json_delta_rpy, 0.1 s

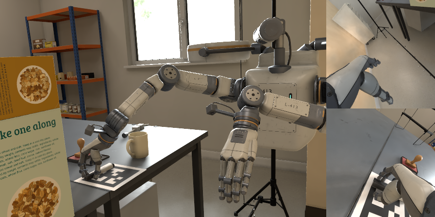R 524 -529 756, 18 -1 -98, -2 -100 0, 36, tips 15 21 124, 24 72 125, 7 73 125, -10 40 66, -21 39 60. L 531 -16 821, 0 0 -100, -100 0 0, 96, tips 15 12 123, 21 -106 124, 4 -106 125, -13 -107 122, -28 -104 102. Camera 1153 202 1136, -82 -54 -17, -54 84 -7

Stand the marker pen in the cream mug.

{"right": {"position": {"x": 0.1, "y": 0.1, "z": 1.3}}}
